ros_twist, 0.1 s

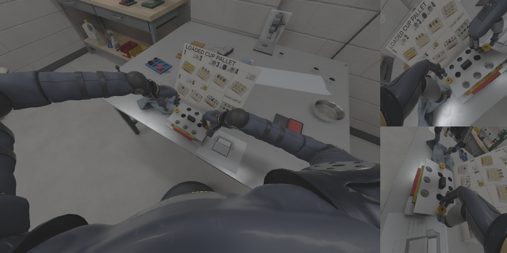R 420 -164 801, 1 1 -100, 92 40 1, 23, tips 14 28 124, 24 66 125, 7 66 125, -10 42 57, -22 41 52. L 525 -1 879, 0 0 -100, -56 83 0, 37, tips 15 -21 124, 24 -73 126, 6 -73 125, -10 -40 66, -21 -39 60. Base. Camera 116 -14 1356, 51 -10 -86, -19 -98 0

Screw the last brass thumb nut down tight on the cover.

right_twist: {linear: {x: 0.000, y: 0.000, z: 0.000}, angular: {x: 0.00, y: 0.00, z: -1.68}}
right_gripper: {position: 0.008}
right_thumb: {thumb_x: 0.000, thumb_y: 0.000, thumb_z: 0.000}
right_index: {index_x: 0.000, index_y: 0.000, index_z: 0.000}
right_middle: {middle_x: 0.000, middle_y: 0.000, middle_z: 0.000}
right_ring: {ring_x: -0.009, ring_y: 0.009, ring_z: -0.008}
right_little: {little_x: 0.000, little_y: 0.000, little_z: 0.000}
left_twist: {linear: {x: 0.000, y: 0.000, z: 0.000}, angular: {x: 0.00, y: 0.00, z: 0.00}}
left_gripper: {position: 0.037}
left_thumb: {thumb_x: 0.000, thumb_y: 0.000, thumb_z: 0.000}
left_index: {index_x: 0.000, index_y: 0.000, index_z: 0.000}
left_middle: {middle_x: 0.000, middle_y: 0.000, middle_z: 0.000}
left_ring: {ring_x: 0.000, ring_y: 0.000, ring_z: 0.000}
left_little: {little_x: 0.000, little_y: 0.000, little_z: 0.000}
cmd_vel: {linear: {x: 0.000, y: 0.000}, angular: {z: 0.00}}
